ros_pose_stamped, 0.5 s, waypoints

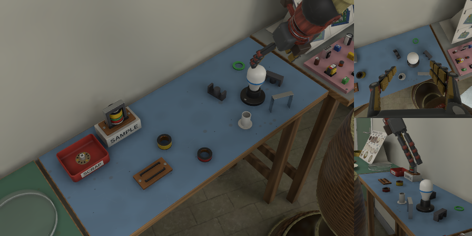R 426 47 215, 42 -17 -89, -38 -93 0, 100. Camera 2 758 927, 49 -41 -77, -68 -74 -3
pose: {position: {x: 0.4256, y: 0.0467, z: 0.2146}, orientation: {x: 0.954, y: -0.187, z: 0.230, w: 0.045}}
gripper: {position: 0.0998}

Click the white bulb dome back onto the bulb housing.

finished: true
